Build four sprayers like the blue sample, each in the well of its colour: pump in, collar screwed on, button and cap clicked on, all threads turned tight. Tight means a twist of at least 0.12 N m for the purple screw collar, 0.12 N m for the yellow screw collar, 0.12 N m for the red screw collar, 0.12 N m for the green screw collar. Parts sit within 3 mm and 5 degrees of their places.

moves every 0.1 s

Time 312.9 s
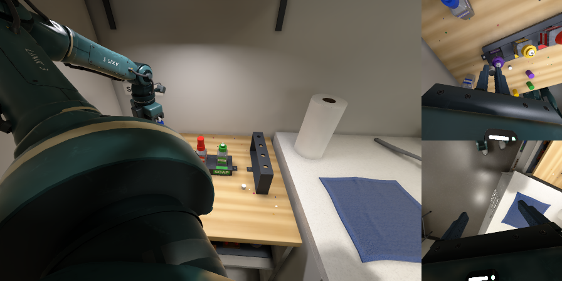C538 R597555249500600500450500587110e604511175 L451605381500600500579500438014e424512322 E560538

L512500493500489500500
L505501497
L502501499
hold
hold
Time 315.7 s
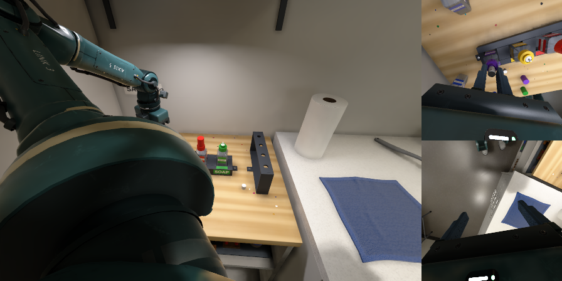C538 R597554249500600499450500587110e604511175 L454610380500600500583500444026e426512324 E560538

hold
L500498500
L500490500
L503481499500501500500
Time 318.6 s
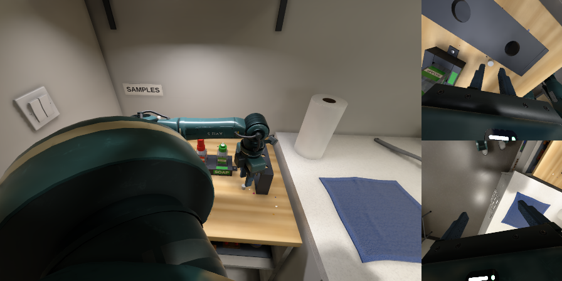C538 R597555249500600500450500587110e604511175 L532630350500600500527500404030e457576347 E560538

L499509502
L499518503
L499522502
L499521501
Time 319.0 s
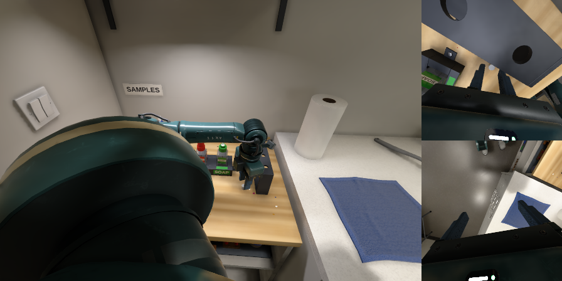C538 R597555249500600500450500587110e604511175 L531636351500600500527500404030e457578347 E560538

L500516500
L500510500
L500505500
hold
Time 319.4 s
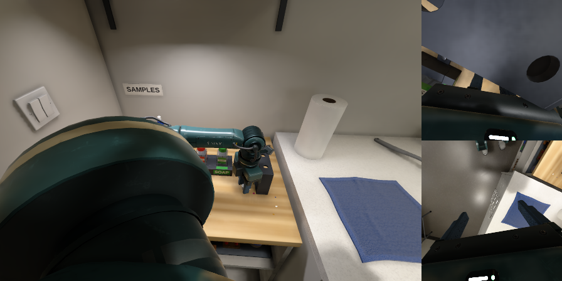C538 R597555249500600500450500587110e604511175 L531640351500600500527500404030e457579346 E560538

hold
L500500500500500500470
hold
hold
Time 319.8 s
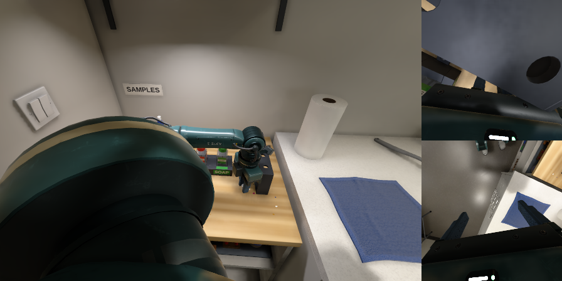C538 R597555249500600500450500587110e604511175 L531641351500600500527500404017e457579346 E560538

hold
hold
hold
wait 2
L500490500
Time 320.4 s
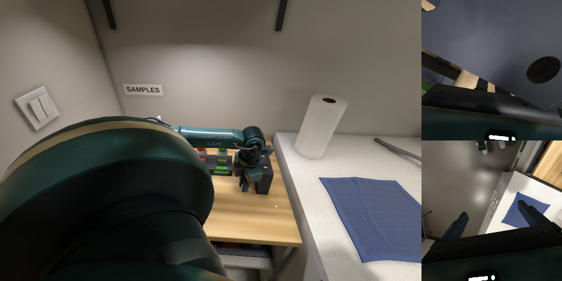C538 R597555249500600500450500587110e604511175 L531640351500600500527500404014e457579346 E560538

L500479501500499500500
L497468504500497500500
L494462507500494500500
L490459513500489500500
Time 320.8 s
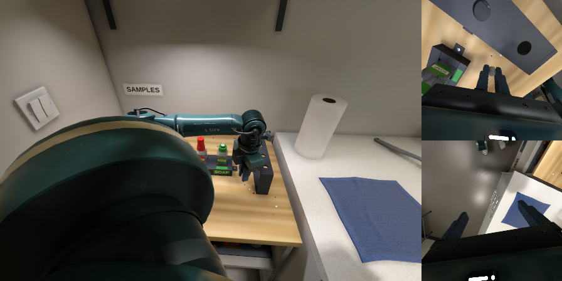C538 R597555249500600500450500587110e604511175 L530626353500600500533500406014e455574348 E560538

L487460518500485500500
L484463523500482500500
L481465526500480500500
L479469528500478500500
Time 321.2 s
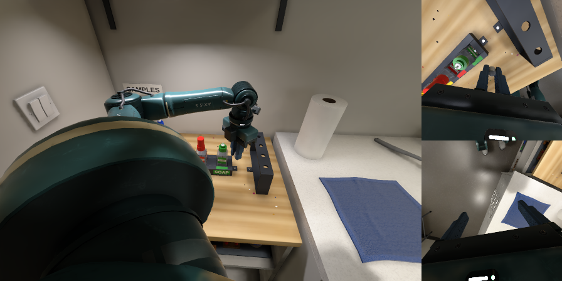C538 R597555249500600500450500587110e604511175 L522610363500600500558500419014e450562349 E560538

L478473529500477500500
L479480528500478500500
L482488525500480500500
L488498517501486500500
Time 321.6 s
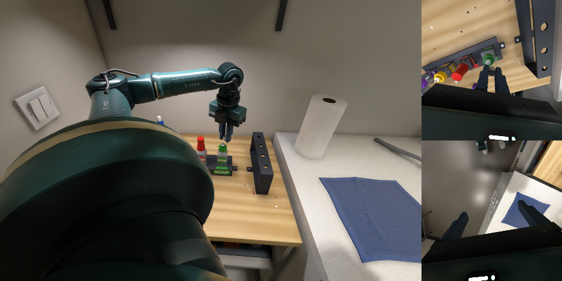C538 R597555249500600500450500587110e604511175 L515603374500600500579500438014e444551348 E560538

L494505509501493500500
L497506503
hold
hold
hold
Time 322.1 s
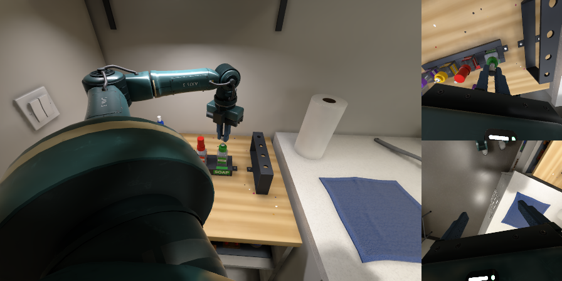C538 R597555249500600500450500587110e604511175 L513605376500600500582500443014e443548348 E560538

hold
L500503500
L501506500
L501508500
L500509500
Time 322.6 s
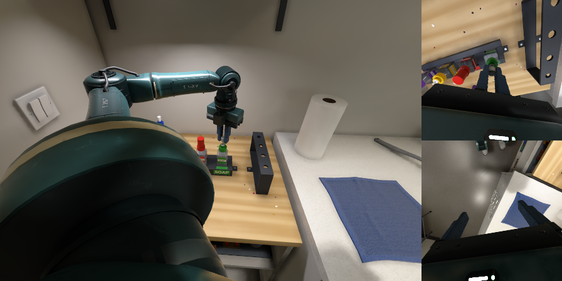C538 R597555249500600500450500587110e604511175 L513607376500600500582500443014e443549348 E560538

L500508500
L500505500
hold
hold
L500503500
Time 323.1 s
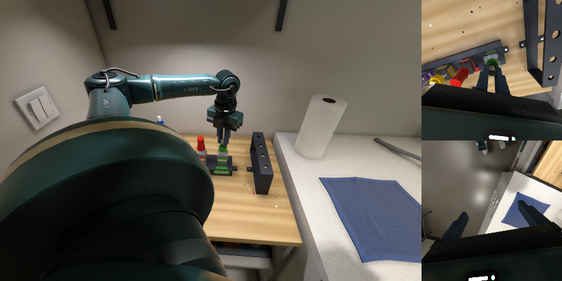C538 R597555249500600500450500587110e604511175 L513609376500600500582500443014e444550348 E560538

L500506500
L500508500
L500510501
L500513501
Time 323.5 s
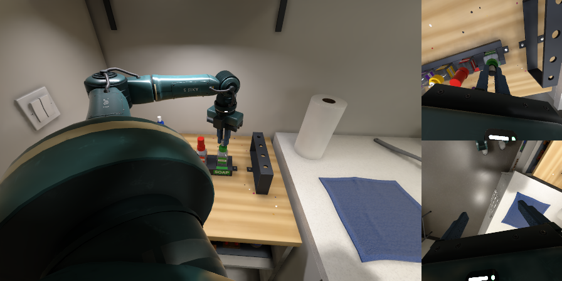C538 R597555249500600500450500587110e604511176 L513610377500600501582500443014e444550349 E560538

L500515501
hold
hold
hold
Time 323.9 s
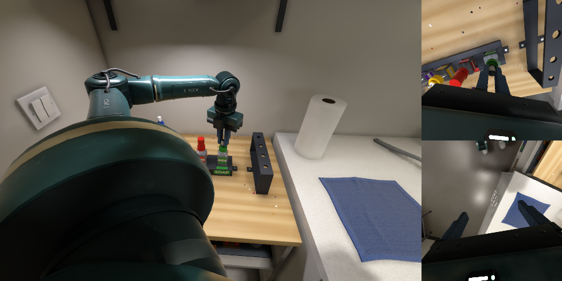C538 R597555249500600500450500587110e604511176 L513610377500600501582500443014e444550349 E560538

L500507501
L500501501499500500513
L500500501
hold
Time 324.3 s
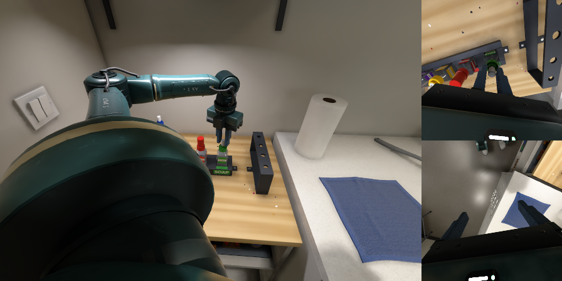C538 R597555249500600499450500587110e604511175 L513610376500600500582500443026e443549348 E560538

hold
L500497499
L500489500
L498480499
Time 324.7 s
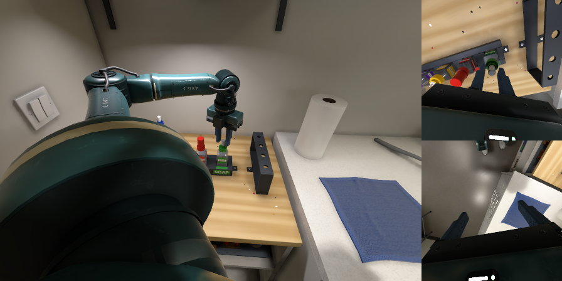C538 R597555249500600500450500587110e604511175 L513608376500600500582500443027e443549348 E560538

L491474492
L481475483500500500512
L472488475
L465504470
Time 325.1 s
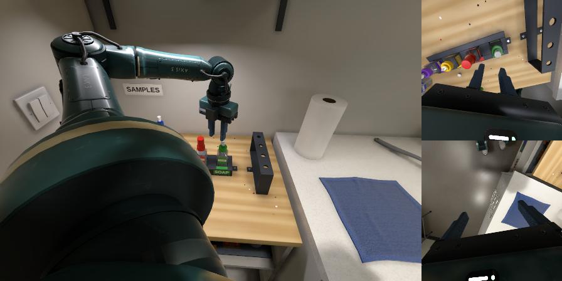C538 R597555249500600500450500587110e604511175 L508599371500600501582500443032e438528342 E560538

L463515469
L465520470
L467524471
L468527472
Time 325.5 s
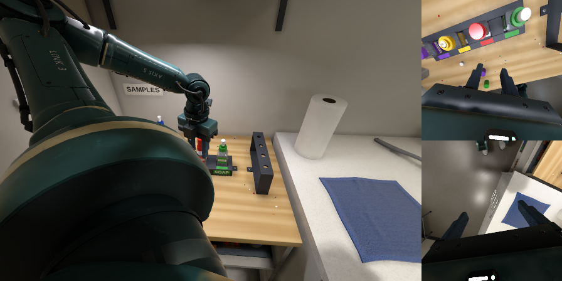C538 R597555249500600500450500587110e604511175 L491607356501600500582500443039e431514330 E560538

L469530473500500501500
L471532475
L477531480
L483528485
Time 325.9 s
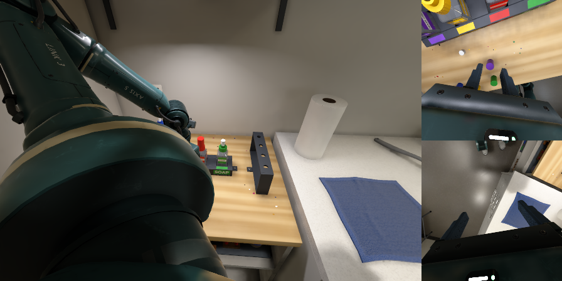C538 R597555249500600500450500587110e604511175 L479620346500600500582500443039e431510328 E560538

L490522491
L495515496
L498508500
hold
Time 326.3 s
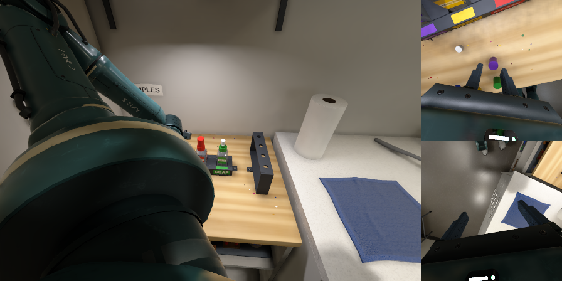C538 R597555249500600500450500587110e604511175 L476627343500600500582500443039e432513330 E560538

L500500500
hold
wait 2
L502509498
L503518497
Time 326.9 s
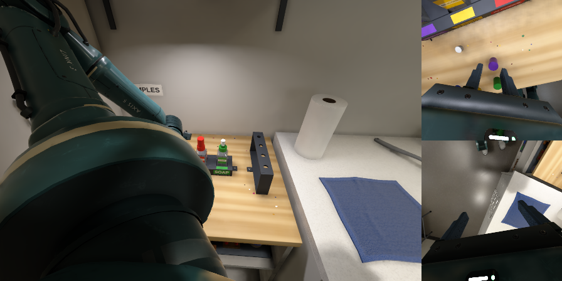C538 R597555249500600500450500587110e604511175 L476628343500600500582500443039e432514331 E560538

L502523498
L500522499
L500517499
L500510500
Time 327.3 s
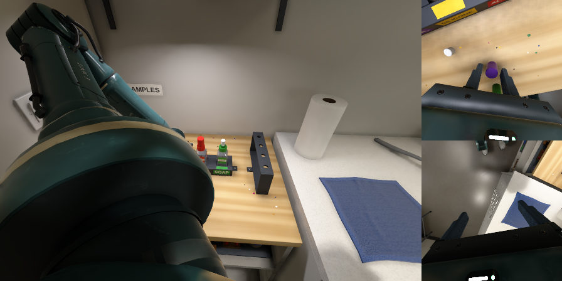C538 R597555249500600500450500587110e604511175 L477637342500600500582500443039e433521336 E560538

L500505500
hold
hold
L500500500500500500481
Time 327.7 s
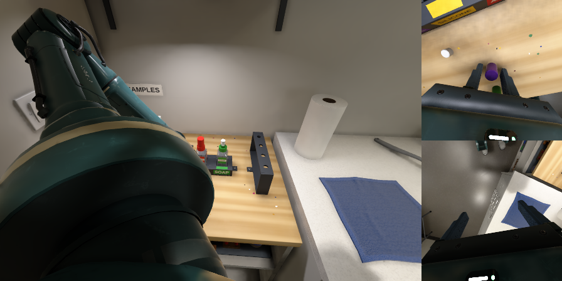C538 R597555249500600500450500587110e604511175 L477639342500600500582500443039e434522337 E560538

hold
hold
hold
hold
hold
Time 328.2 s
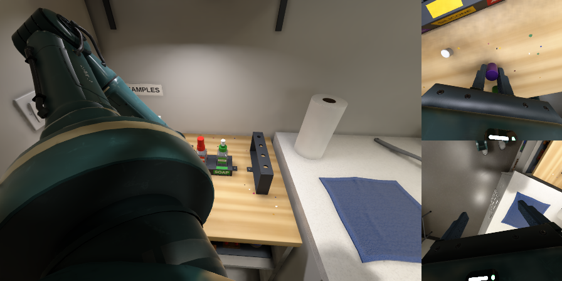C538 R597555249500600500450500587110e604511175 L477639342500600500582500443024e434522337 E560538

L500489501500500500496
L500478501
L497467505
L493462510500499500500
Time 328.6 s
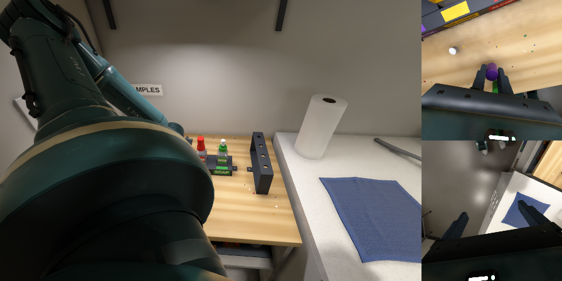C538 R597555249500600500450500587110e604511175 L476630343500600500582500443024e432515332 E560538

L489460517500497500500e490473471
L486462523500497500500
L483464528499496500500
L481468531499496500500
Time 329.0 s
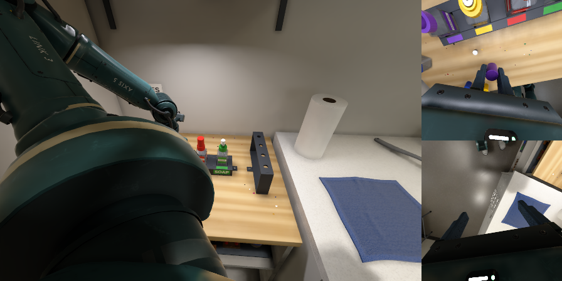C538 R597554249500600500450500587110e604511175 L471614353500600500585500447024e428505321 E560538

L479471533500496500500
L478474535500496500500
L477478537500495500500
L477482537500495500500
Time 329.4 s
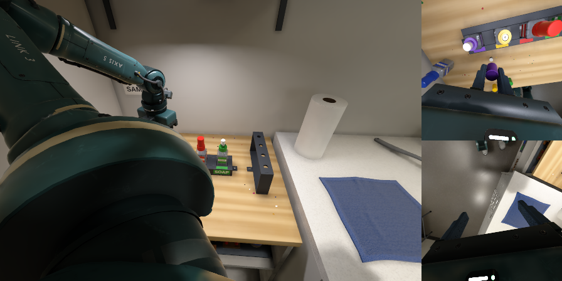C538 R597554249500600500450500587110e604511175 L461602368500600500588500453024e425505317 E560538

L479489534500495500500
L482495529501496500500
L488503519
L494507510500499501500
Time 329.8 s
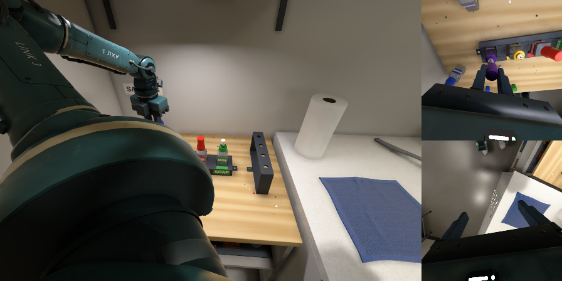C538 R597554249500600500450500587110e604511175 L454600380500600500591500458024e425509320 E560538

L498506504
hold
hold
hold
hold
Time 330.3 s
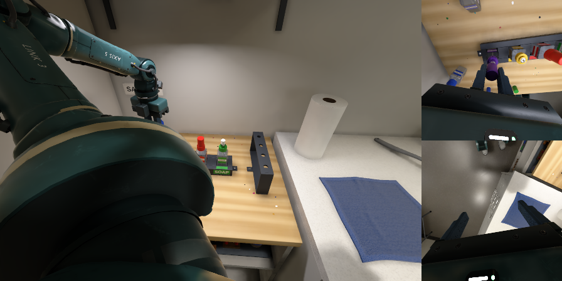C538 R597554249500600500450500587110e604511175 L453601381500600500591500458024e425510321 E560538

L501500498
L501500497
L501502497
L500506498
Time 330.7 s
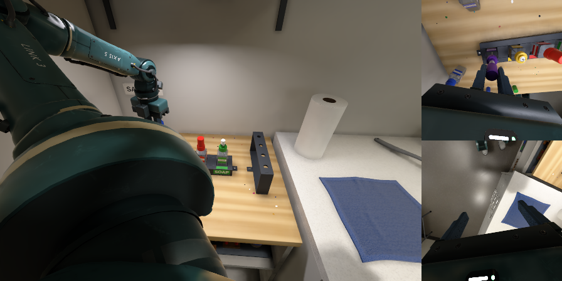C538 R597554249500600500450500587110e604511175 L454602380500600500591500458024e425509321 E560538

L500512500
L500516500
L500516500e498509505
L500514500e498508504
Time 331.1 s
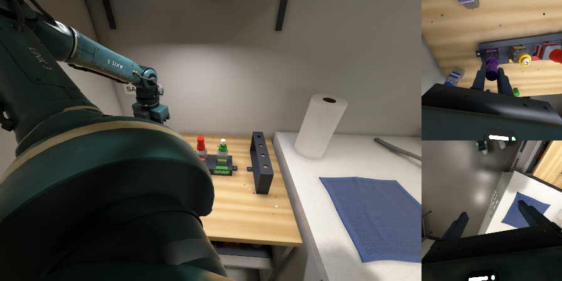C538 R597554249500600500450500587110e604511175 L454608380500600500591500458024e425512323 E560538

L500510500
L500507500
hold
L500501500
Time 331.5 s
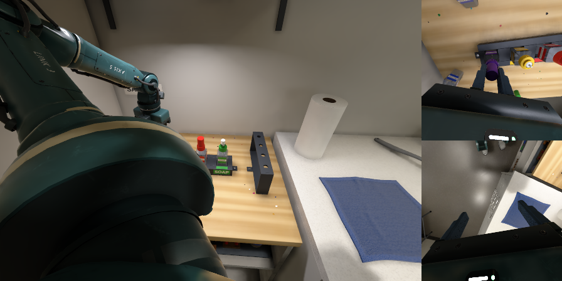C538 R597554249500600500450500587110e604511175 L454611380500600500591500458024e425513324 E560538

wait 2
L500504500
L500506500
L500506500
hold
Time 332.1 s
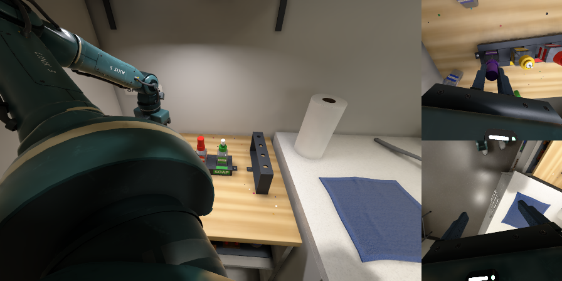C538 R597555249500600500450500587110e604511176 L454611380500600500591500458024e425513325 E560538

hold
L500503500
L500501500500500500512
L500500500
hold
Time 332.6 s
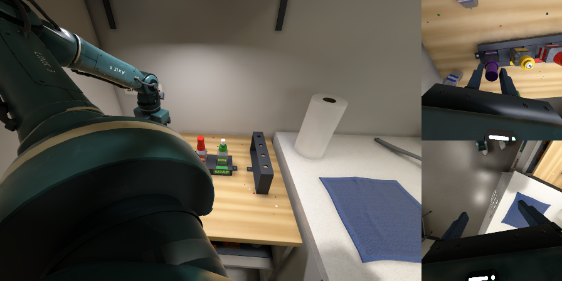C538 R597554249500600499450500587110e604511175 L454611380500600500591500458036e425513324 E560538

hold
L500498499
L500493500
L500487500
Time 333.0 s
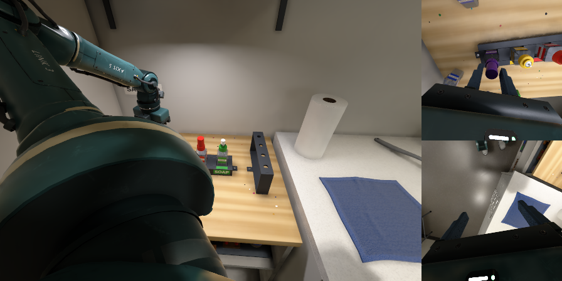C538 R597554249500600500450500587110e604511175 L454609380500600500591500458036e425513324 E560538

L500479500
L500475499
L500477500
L500483500
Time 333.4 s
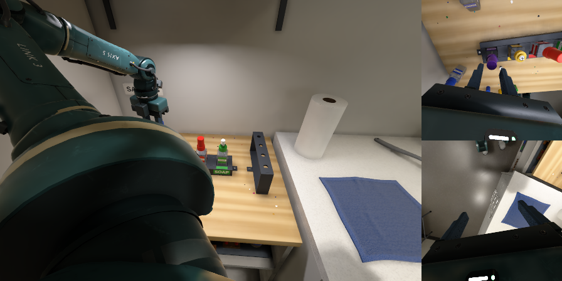C538 R597554249500600500450500587110e604511175 L454599380500600500591500458036e425509320 E560538

L500490500
hold
hold
hold
B500498501
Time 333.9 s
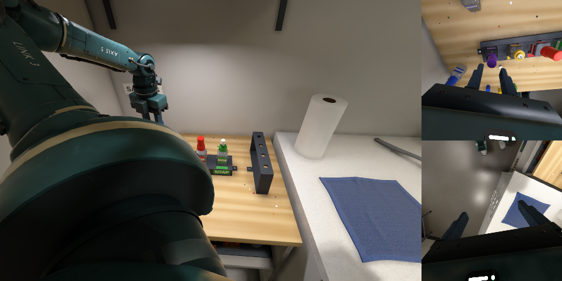C538 R597554249500600500450500587110e604511175 L454598380500600500591500458036e425508319 E560538

B500494505
B499487510
B499480515
B499473519
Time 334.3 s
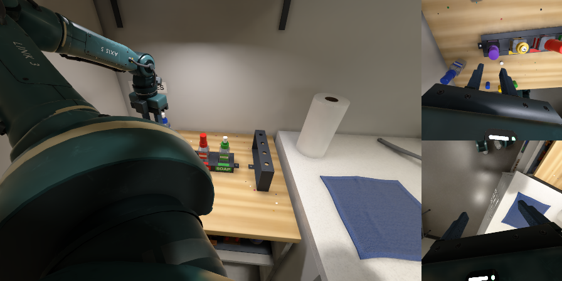C538 R597554249500600499450500587110e603511176 L454598380500600500591500458036e425508321 E560538

B499469523
B498467525
B498466526
B498466525
